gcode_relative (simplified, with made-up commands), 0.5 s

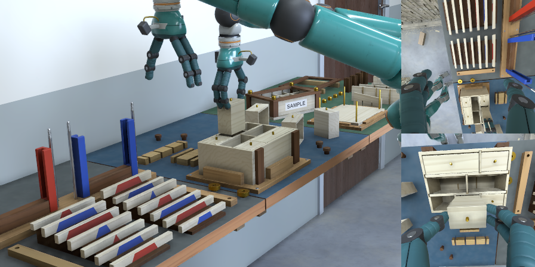R 595 23 198, -1 0 -100, 26 97 0, 64, tips 0 -42 145, 12 39 147, -12 39 147. L 621 364 328, 0 0 -100, 91 -41 0, 126, tips 0 75 145, 12 -74 147, -12 -74 147. Base. Camera 24 1688 598, 36 -89 -27, -93 -36 -5

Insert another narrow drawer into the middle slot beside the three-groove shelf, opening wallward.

T1 G91 G1 X-0.1 Y-0.7 Z-10.8 A0.0 B0.0 C0.0 S49.5
